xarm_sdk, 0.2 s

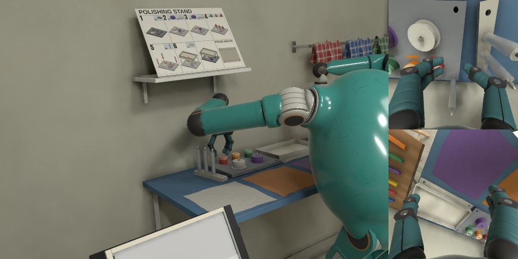R 464 -180 181, -1 0 -100, -73 68 1, 126, tips 0 -75 146, 12 74 147, -12 74 147. L 536 300 93, 13 -1 -99, -19 98 -3, 37, tips 0 28 145, 12 -26 147, -12 -27 146. Base. Camera -974 928 558, 93 -31 -21, -33 -94 -7
right.set_servo_cartesian([463.9, -180.2, 181.2, 179.6, -0.1, -132.8])
right.set_gripper_position(850)
right.move_thumb(0.0, -74.9, 145.6)
right.move_index(11.5, 73.6, 146.7)
right.move_middle(-11.5, 73.6, 146.7)
left.set_servo_cartesian([536.0, 300.5, 93.0, -178.2, 7.3, -168.7])
left.set_gripper_position(249)
left.move_thumb(0.0, 27.8, 145.4)
left.move_index(11.5, -26.0, 146.6)
left.move_middle(-11.5, -26.5, 146.3)
base.move(0.0, 0.0, 0.0)

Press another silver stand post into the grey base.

right.set_servo_cartesian([463.9, -180.1, 181.4, 179.7, -0.1, -132.8])
left.set_servo_cartesian([505.4, 293.9, 93.0, -178.1, 6.9, -168.7])
left.set_gripper_position(251)
left.move_thumb(0.0, 27.9, 145.4)
left.move_index(11.5, -27.0, 146.5)
left.move_middle(-11.5, -26.4, 146.3)
base.move(-0.1, -0.3, 0.0)
